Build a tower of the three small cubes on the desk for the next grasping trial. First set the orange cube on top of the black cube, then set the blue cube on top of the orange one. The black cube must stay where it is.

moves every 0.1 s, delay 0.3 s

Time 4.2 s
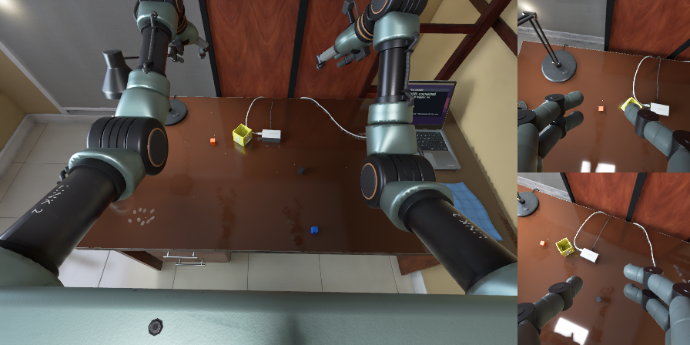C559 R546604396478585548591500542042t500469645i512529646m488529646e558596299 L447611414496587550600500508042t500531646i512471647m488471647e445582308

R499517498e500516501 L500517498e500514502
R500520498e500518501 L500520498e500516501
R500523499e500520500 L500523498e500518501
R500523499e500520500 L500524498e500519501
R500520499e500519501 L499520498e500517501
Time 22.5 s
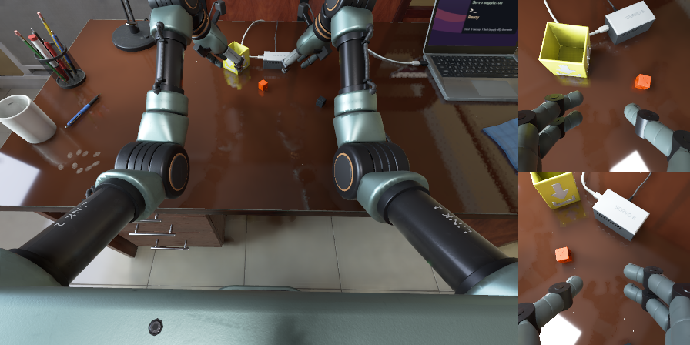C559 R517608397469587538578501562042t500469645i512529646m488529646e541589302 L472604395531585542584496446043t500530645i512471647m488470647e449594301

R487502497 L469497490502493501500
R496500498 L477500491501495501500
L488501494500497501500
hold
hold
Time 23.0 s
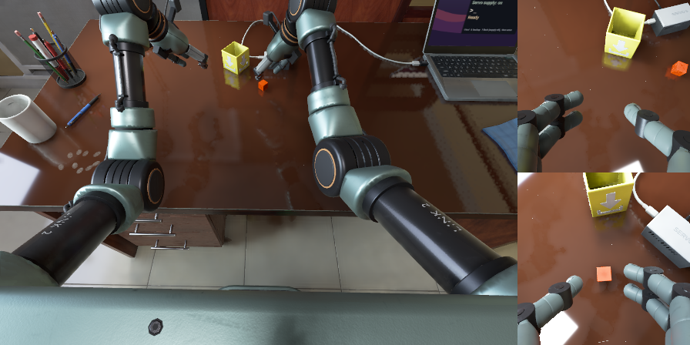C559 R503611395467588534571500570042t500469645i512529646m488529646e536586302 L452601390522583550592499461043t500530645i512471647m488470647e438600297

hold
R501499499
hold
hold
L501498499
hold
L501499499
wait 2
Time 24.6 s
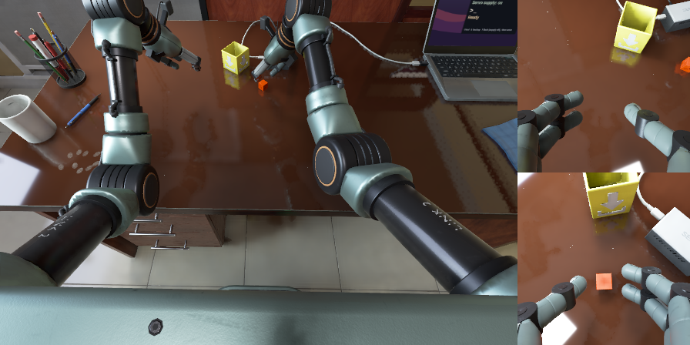C559 R501615397466588534570500571034t500475645i512526646m488526646e536585302 L450601389521584550593500462043t500530645i512471647m488470647e438601297

R500507499i500506502m500506502
R500503499
R501500499
R501499499500499500500
hold
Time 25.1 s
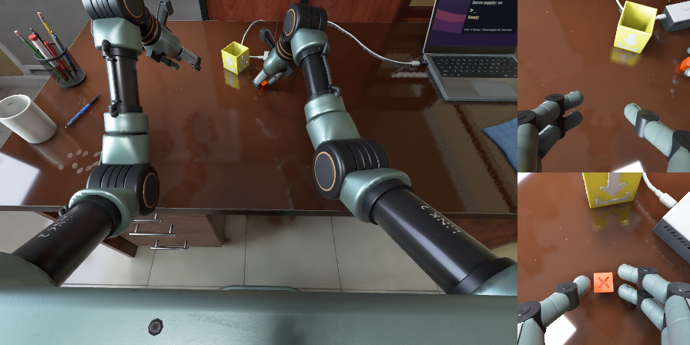C559 R501622397466588534570500571031t500476645i512524646m488524646e536588301 L450601389521584550593500462043t500530645i512471647m488470647e438601297

hold
Rt500504500i500496500m500497500
Rm500496500
Rt500504500i500496500
Rt500504500i500496500m500496500
Rt500504500i500496500m500496500
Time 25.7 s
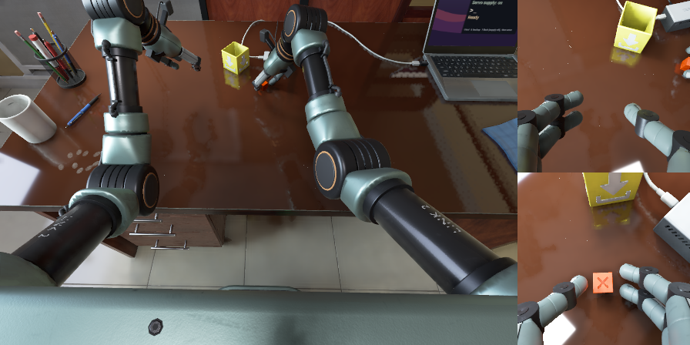C559 R502622398466588533570500572033t500475645i512524646m488524646e537587301 L450601389521584550593500462043t500530645i512471647m488470647e438601297

Rt500504500i500496500
Rt500504500i500496500m500496500
Rt500504500i500496500m500496500
Rt500499500i500501500
R501498498t500502499i500499499m500499499
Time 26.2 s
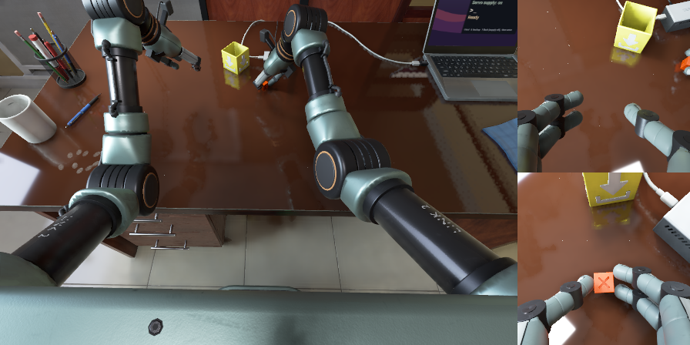C559 R502622398466588533570500572019t500482645i512518646m488518646e536587301 L450601389521584550593500462043t500530645i512471647m488470647e438601297

R504490497500500501500t500503498i500498499
R509482497501499502500t500505499
R522480495500498502500t500504499m500499500
R535482493499498502500t500503500m500498500
R544485489500498501500
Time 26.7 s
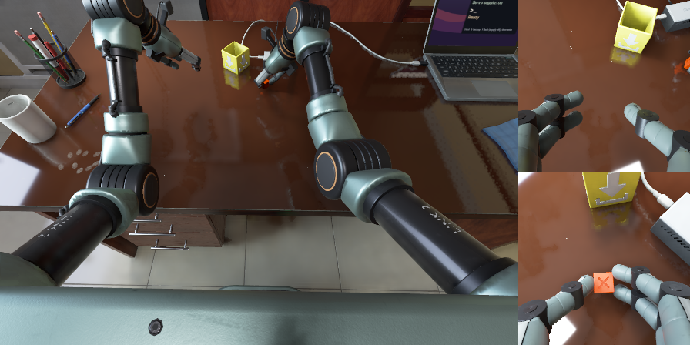C559 R503618397465587534569500572017t500483645i512517646m488518646e538588301 L450601389521584550593500462043t500530645i512471647m488470647e438601297

R546487486500497500500i500497499
R544489483500496499500
R539493481500496499500
R532498483500497499500
R524501486499498498500
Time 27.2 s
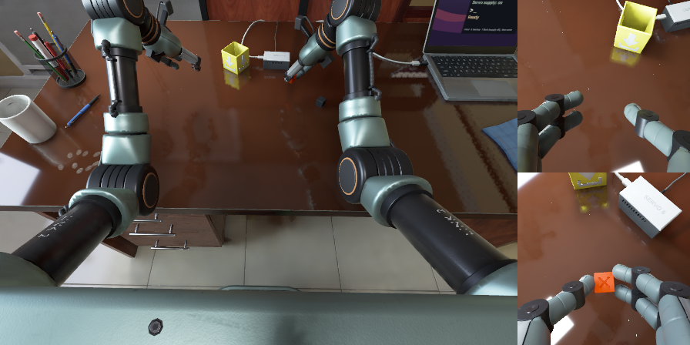C559 R526611391462587532565501576017t500483646i512517646m488518646e551594301 L450601389521584550593500462043t500530645i512471647m488470647e438601297

R512501492
hold
hold
R500499500
R501499499
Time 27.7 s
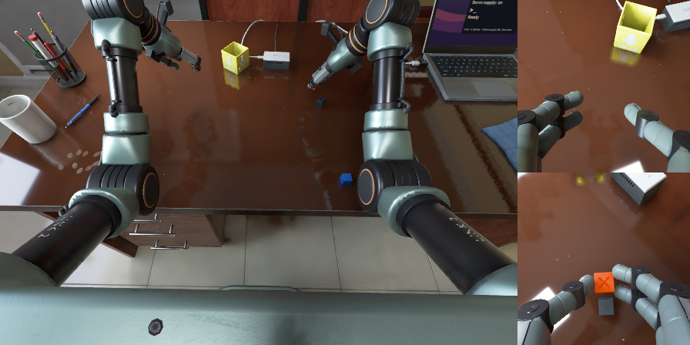C559 R536611386463588530563500578017t500483646i512517646m488518646e558598298 L450601389521584550593500462043t500530645i512471647m488470647e438601297

R507500494
R513501488
R514504487
R512507489500501500500
R508509493
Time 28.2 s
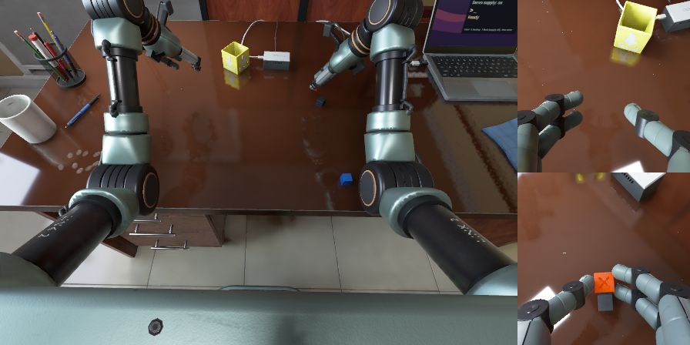C559 R539611383463588530563500578017t500483646i512517646m488518646e560600297 L450601389521584550593500462043t500530645i512471647m488470647e438601297

R503510497
R501509499
R500506499
R500502499
hold
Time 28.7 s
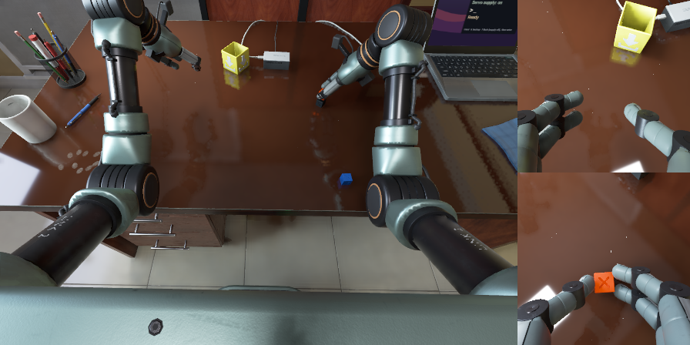C559 R543616381463588530564500577017t500483646i512517646m488518646e563603294 L450601389521584550593500462043t500530645i512471647m488470647e438601297

hold
Rt500501500i500499500m500499500
Rt500499500i500499500m500499500
Rt500498500i500502500m500502500
Rt500497500i500503500m500503500
Rt500496500i500505500m500505500
Rt500491500i500508500m500508500
Rt500489500i500509500m500509500
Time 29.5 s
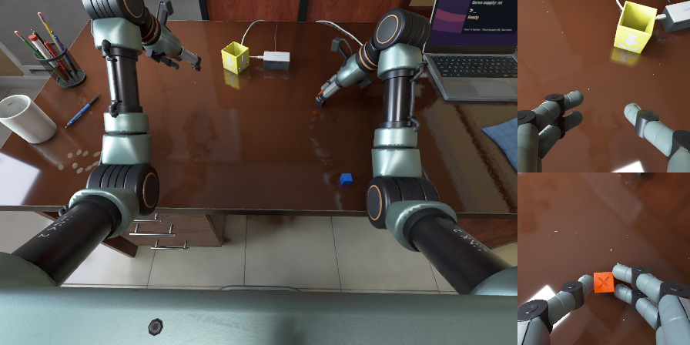C559 R543617381463588530564500577020t500481646i512518646m488518646e563604293 L450601389521584550593500462043t500530645i512471647m488470647e438601297

hold
Ri500505500
hold
Ri500501500
R500497499 L500497499
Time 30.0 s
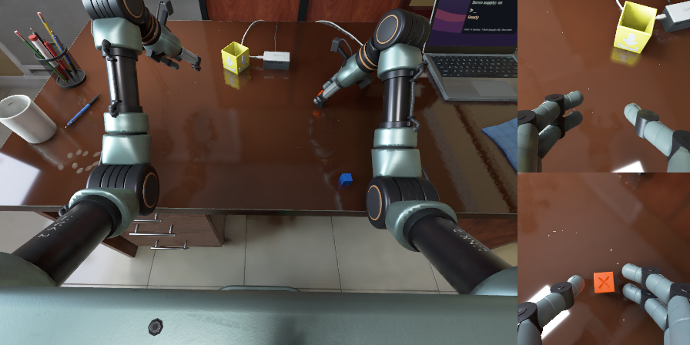C559 R543617381463588530564500577043t500469646i512529647m488529647e563604293 L450601389521584550593500462043t500530645i512471647m488470647e438601297

R500493499e500494500 L500493499e500493501
R500489499e500489500 L500488499e500488500
R500485499e500485500 L500484499e500484500
R500482499500501500500e500482500 L500482499e500482500
R500477499e500479501 L500478499e500478501
R500474499e500477502 L500475499e500477502
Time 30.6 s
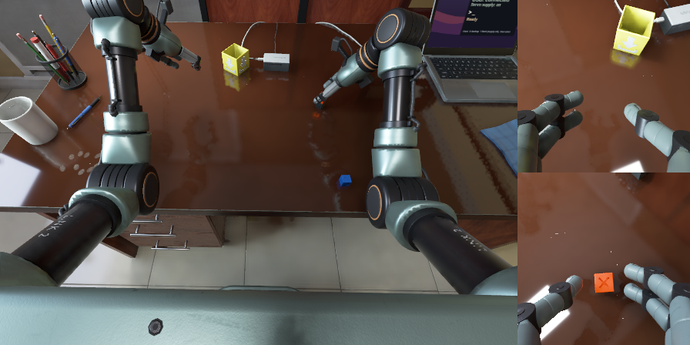C559 R543617381463588530564500577043t500469646i512529647m488529647e563604293 L450601389521584550593500462043t500530645i512471647m488470647e438600297

R500473499e500476502 L500474499e500476503
R500476499e500477502 L500475499e500477502
R500478499e500479501 L500478499e500478501
R500479499e500479501 L500479499e500479501
R500478499e500479501 L500479499e500479501
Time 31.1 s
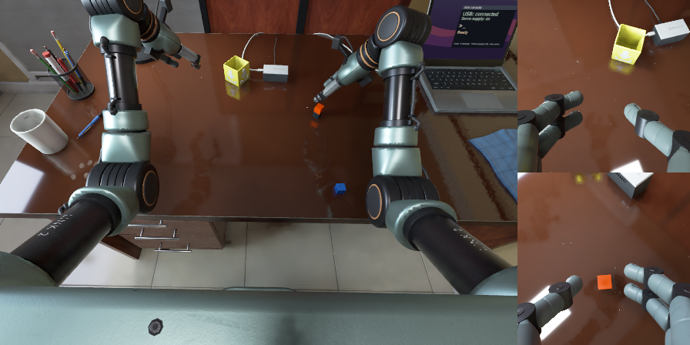C559 R543616381464588531564500576043t500469646i512529647m488529647e563604293 L450599389521584550593500462043t500530645i512471647m488470647e438600297

R500480499e500480501 L500480498e500480500
R500481499e500480500 L500480498e500480500
R500479499e500479500 L500479499e500479501
R500480498e500480501 L500480499e500479501
R500479499e500479501 L500479499e500479501
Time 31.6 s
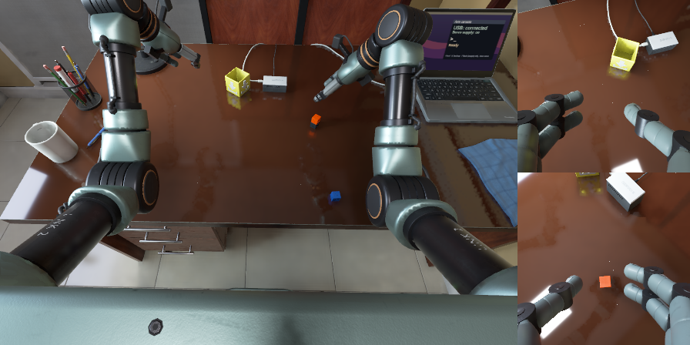C559 R543615381464588531564500576043t500469646i512529647m488529647e563602293 L450599389521584550593500462043t500530645i512471647m488470647e438599297

R500481499e500480501 L500480499e500480500
R500478499e500479501 L500478499e500479501
R500479499e500479501 L500479499e500479501
R500479499e500479501 L500480499e500479500
R500479499e500479501 L500479499e500479501
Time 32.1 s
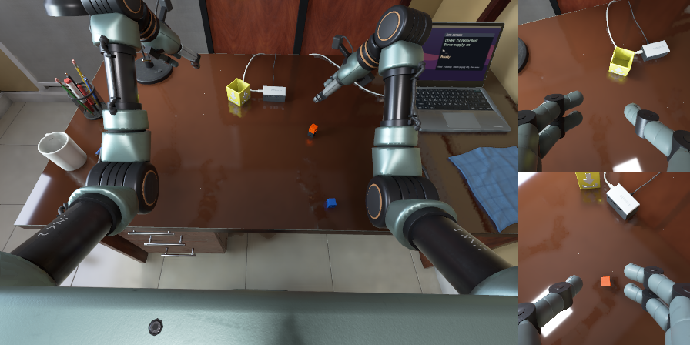C559 R543616381464588531564500576043t500469646i512529647m488529647e563602293 L450599389521584550593500462043t500530645i512471647m488470647e438599297

R500479499e500479501 L500479499e500479501
R500479499e500479501 L500479498e500479501
R500480498e500479500 L500480498e500480500
R500479498e500479501 L500479499e500478501
R500478499e500478501 L500478499e500478501
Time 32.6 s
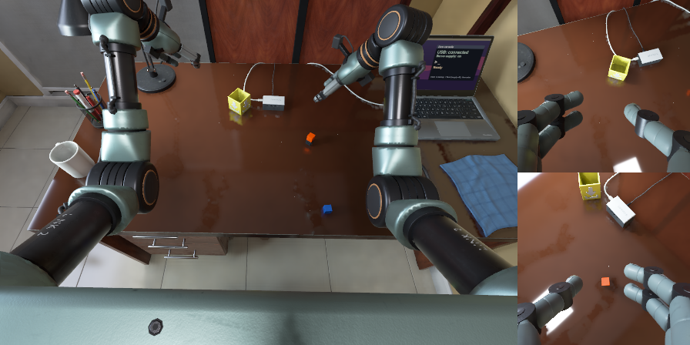C559 R543615381464588531564500576043t500469646i512529647m488529647e563602293 L450599389521584550593500462043t500530645i512471647m488470647e438599297

R500478499e500478501 L500478499e500478501
R500479499e500478501 L500479499e500478501
R500479499e500478501 L500479499e500478501
R500479499e500478501 L500479498e500478501
R500479499e500479501 L500479498e500479501
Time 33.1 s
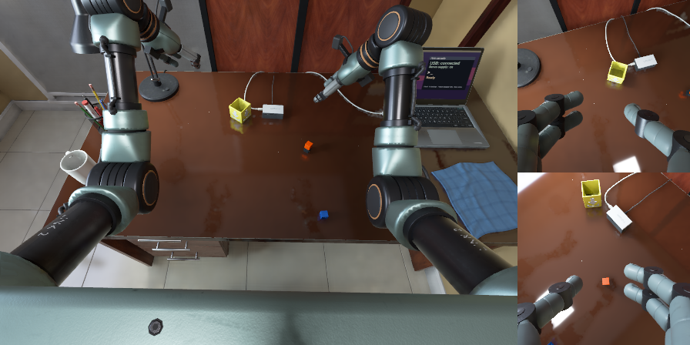C559 R543615380464588531564500576043t500469646i512529647m488529647e563604293 L450599389521584550593500462043t500530645i512471647m488470647e438600297

R500480498e500480501 L500480499e500479501
R500482498e500480500 L500482499e500481500
R500487499e500483499 L500487498e500484499
R500491499e500488500 L500491499e500489499
L500496499
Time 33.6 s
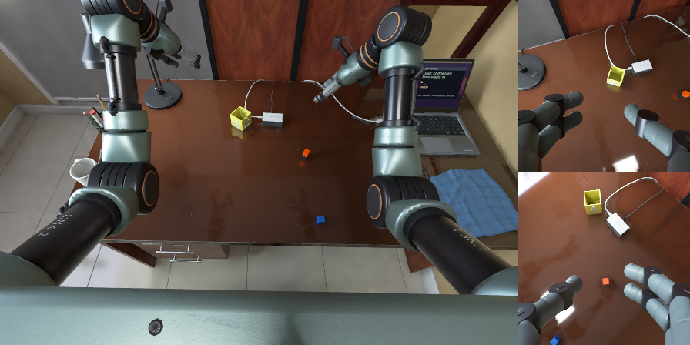C559 R543616380464588531564500576043t500469646i512529647m488529647e563604293 L450599389521584550593500462043t500530645i512471647m488470647e438600297

hold
hold
hold
hold
R500510491500503500500
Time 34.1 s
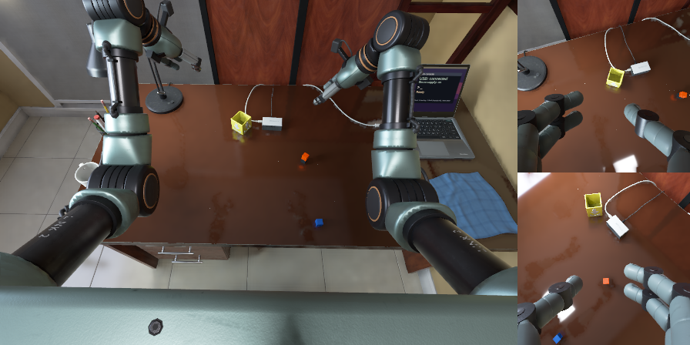C559 R543618380464588531564500576043t500469646i512529647m488529647e563604293 L450601389521584550593500462043t500530645i512471647m488470647e438601296

R501523482500508500500
R502533475500511500500
R502536470500512500500
R503539467500513500500
R503540466500514500500
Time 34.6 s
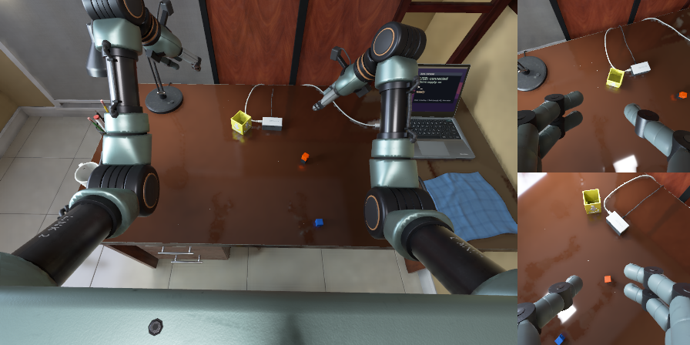C559 R543624376466588533570500571043t500469646i512529647m488529647e562612284 L450601389521584550593500462043t500530645i512471647m488470647e438601296

R503539465500514500500
R503538464500513500500
R503538464500513500500
R503538464500514500500
R504538463500514500500
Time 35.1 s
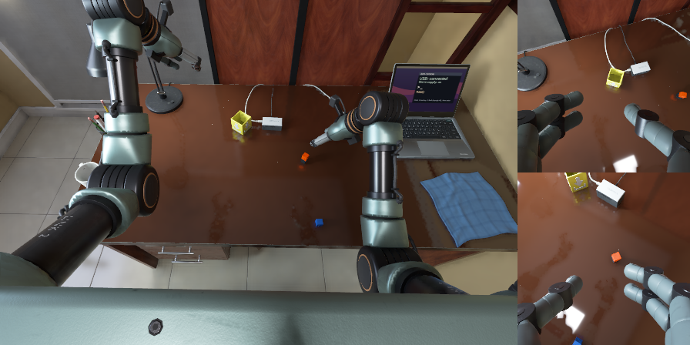C559 R545646358475588541586500551043t500469646i512529647m488529647e559626258 L450601389521584550593500462043t500530645i512471647m488470647e438601297

R504538462500513500500
R504536462500513500500
R504534463500512500500
R503532463499511500500
R503529464499511500500
